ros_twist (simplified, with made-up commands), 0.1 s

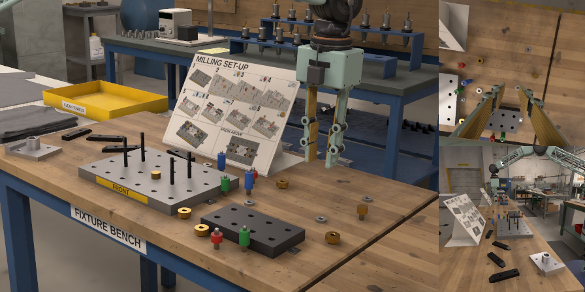R 966 -384 997, -1 1 -100, 0 -100 -1, 42. Camera -124 -1056 1436, 70 63 -32, 67 -74 1

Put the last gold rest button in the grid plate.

twist: {linear: {x: 0.081, y: -0.197, z: -0.065}, angular: {x: 0.00, y: 0.00, z: 0.00}}
gripper: {position: 0.042}
